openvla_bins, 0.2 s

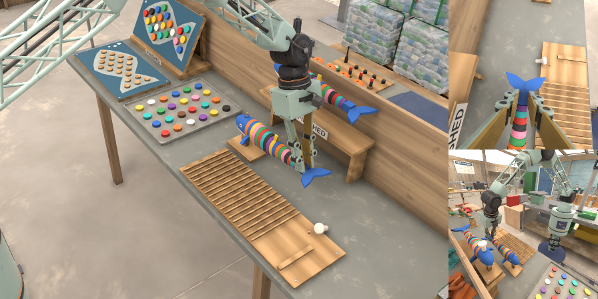R 235 37 1384, 17 89 42, -81 37 -45, 23. Base. Camera 1027, 0 -77 -63

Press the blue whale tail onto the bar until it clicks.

130 129 126 128 128 128 0 128 128 128
